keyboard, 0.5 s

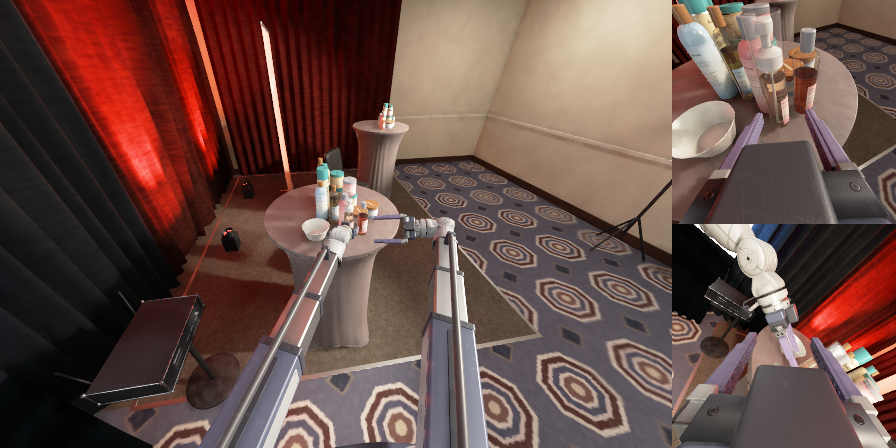R 156 514 685, -98 15 16, 3 -61 79, 80. L 57 586 794, 20 45 87, 97 0 -22, 62. Camera 690, 0 58 81, 100 0 0

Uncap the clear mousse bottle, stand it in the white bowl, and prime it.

L> a4 w33
